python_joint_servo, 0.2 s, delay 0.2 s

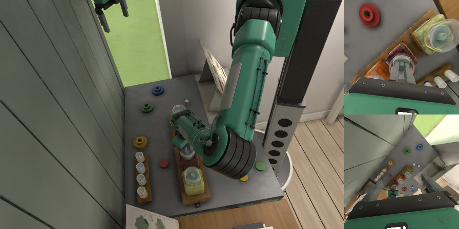R joints 120 -13 -110 57 129 -86 75, 594 187 613, 0 0 -100, -20 -98 0, 110. L joints 3 79 -55 124 46 -58 28, 288 411 142, 0 1 -100, 42 91 1, 15. Torso joints 891. Base. Camera 63 951 1062, 29 -59 -75, -95 -30 -13
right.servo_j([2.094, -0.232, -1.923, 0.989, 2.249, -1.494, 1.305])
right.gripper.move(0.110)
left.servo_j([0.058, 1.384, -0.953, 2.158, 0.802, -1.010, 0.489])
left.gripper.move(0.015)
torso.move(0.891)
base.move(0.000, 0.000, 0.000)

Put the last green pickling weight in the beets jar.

left.servo_j([0.058, 1.382, -0.954, 2.155, 0.804, -1.009, 0.487])
left.gripper.move(0.030)
